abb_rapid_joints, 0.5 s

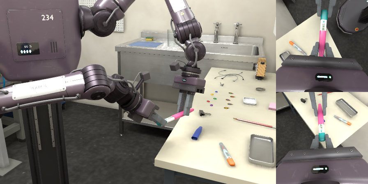R joints 53 -7 -73 80 -50 -21 -135, 363 326 104, -2 76 -65, 98 15 14, 21. L joints -5 135 -42 121 -11 29 -139, 345 431 112, 17 -28 -94, -98 -14 -14, 22. Torso joints 704. Camera 1030 -78 477, -85 41 -33, 44 90 1
T_ROB_R: MoveAbsJ [53.2,-7.3,-72.9,79.6,-50.4,-21.5,-135.4], vmax, fine, tool0;
T_ROB_R: g_MoveTo 21.4;
T_ROB_L: MoveAbsJ [-5.1,135.1,-41.8,120.8,-10.9,28.5,-139.2], vmax, fine, tool0;
T_ROB_L: g_MoveTo 21.8;
Set_torso [704.4];

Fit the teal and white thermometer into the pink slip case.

T_ROB_R: MoveAbsJ [53.7,-9.7,-73.4,77.1,-49.6,-21.3,-135.6], vmax, fine, tool0;
T_ROB_R: g_MoveTo 13.6;
T_ROB_L: MoveAbsJ [-5.1,135.0,-41.7,120.8,-10.8,28.7,-139.3], vmax, fine, tool0;
T_ROB_L: g_MoveTo 14.4;
